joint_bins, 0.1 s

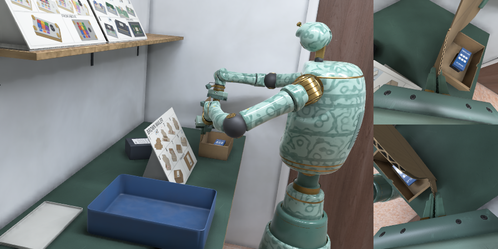R joints 79 30 -73 64 115 -102 -14, 592 -202 1009, 4 21 -98, 98 -22 -1, 2. L joints 58 42 -69 103 77 -55 16, 522 92 969, 40 -56 -72, -81 -59 1, 2. Torso joints 393. Base. Camera -154 1709 1499, 41 -87 -27, -89 -45 8

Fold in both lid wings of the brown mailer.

129 133 123 143 121 135 166 0 115 115 136 140 96 93 183 0 128 128 128 128
